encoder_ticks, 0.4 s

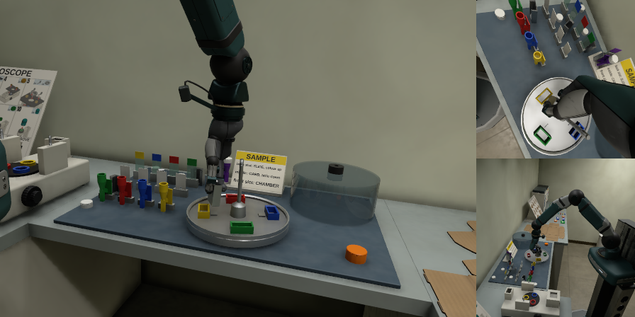R joints 39 44 96 40 -43, 431 -313 84, -60 -5 -80, 80 6 -60, 0, tips 32 48 118, 20 42 63, 5 44 116. Torso joints 728. Base. Camera -186 -270 313, 96 -12 -26, -10 -99 7
2489,2554,3136,2503,1555,0,32,48,118,20,42,63,5,44,116,728,0,0,2048

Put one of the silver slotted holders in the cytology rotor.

2478,2532,3195,2433,1701,0,26,48,118,20,42,63,4,44,116,728,0,0,2048
